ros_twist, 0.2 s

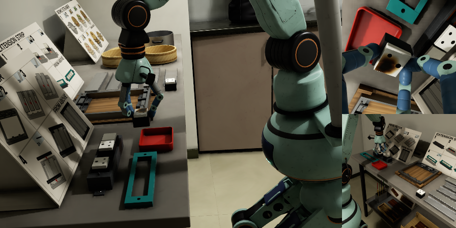R 408 197 109, 6 0 -100, 100 0 6, 30, tips 0 -36 146, 6 15 141, -7 15 141. Base. Camera 272 1210 510, 4 -93 -38, -100 -1 -9

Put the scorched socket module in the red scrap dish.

twist: {linear: {x: -0.093, y: -0.099, z: -0.108}, angular: {x: 0.00, y: -0.04, z: 0.00}}
gripper: {position: 0.015}
thumb: {thumb_x: 0.000, thumb_y: 0.000, thumb_z: 0.000}
index: {index_x: 0.000, index_y: 0.000, index_z: 0.000}
middle: {middle_x: 0.000, middle_y: 0.000, middle_z: 0.000}
cmd_vel: {linear: {x: 0.000, y: 0.000}, angular: {z: 0.00}}
